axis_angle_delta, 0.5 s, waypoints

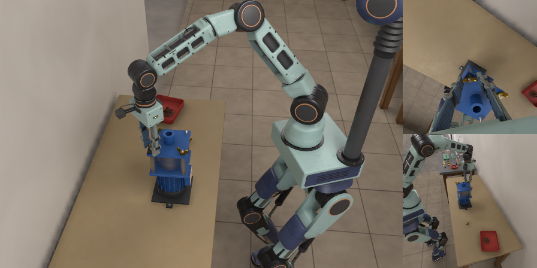R 557 -41 271, -1 -1 -100, 43 -90 1, 40. Base. Camera 649 969 1212, -19 -72 -66, -97 25 0

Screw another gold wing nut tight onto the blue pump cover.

position: 0.0 0.0 0.0; rotation: 0.00 -0.01 -1.00 53.3; gripper: 2.9
base: 0.0 0.0 0.0
